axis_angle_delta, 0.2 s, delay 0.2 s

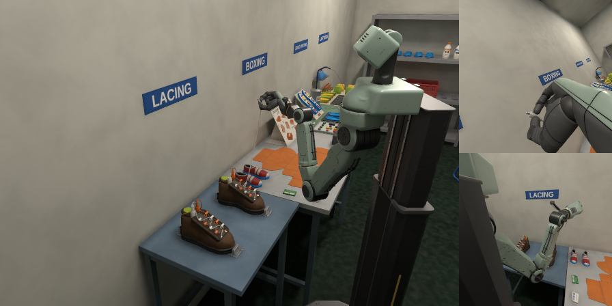R 394 -524 531, 91 -33 -26, -21 -89 41, 0, tips 22 43 129, 25 67 130, 8 54 76, -13 52 67. Base. Camera 508 1066 1002, 2 -90 -43, -100 -2 -1

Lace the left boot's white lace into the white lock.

position: -4.7 -6.8 -5.8; rotation: 0.91 0.01 -0.41 9.8; thumb: 0.2 0.9 -0.3; index: 0.2 -1.1 -0.7; middle: 0.0 0.0 0.0; ring: 0.0 0.0 0.0
base: 0.0 0.0 0.0
